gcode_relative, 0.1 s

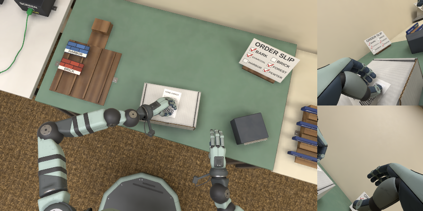R 477 -203 165, 78 22 -58, 55 18 82, 55, tips 12 5 104, 17 73 105, 4 73 105, -11 73 102. L 554 -23 89, 10 -53 -84, -87 37 -33, 18, tips 14 -25 104, 17 -55 106, 3 -56 106, -11 -57 102. Base. Camera 311 -51 1190, 22 8 -97, 28 -96 -1

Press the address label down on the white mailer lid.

T1 G91 G1 X0.0 Y0.0 Z0.0 A0.0 B0.0 C0.0 S55.1
T2 G91 G1 X0.0 Y0.0 Z0.0 A0.0 B0.0 C0.0 S19.9
